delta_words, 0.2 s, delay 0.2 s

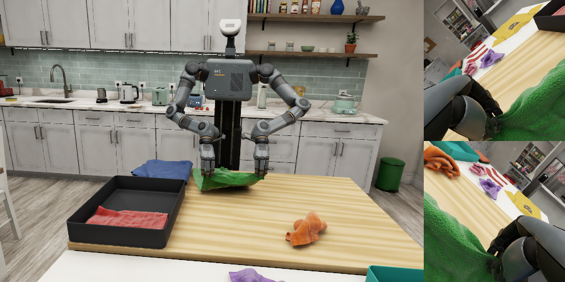R 6 488 1137, 1 100 -8, 6 -8 -100, 3, tips 17 41 121, 25 61 124, 6 60 124, -13 57 121. L 230 476 1131, 1 99 -11, 8 10 99, 1, tips 16 -40 122, 24 -57 125, 6 -59 125, -13 -51 121. Base. Camera 1388, 1 28 96, 100 -3 0

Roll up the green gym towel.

R right 3 up 63 near 7 tipnear 3 cw 4 close 3t502510496i499491497m500497499r500501500 L right 5 up 60 near 17 tipnear 3 close 1t505471485i498521490m500511494r500500499
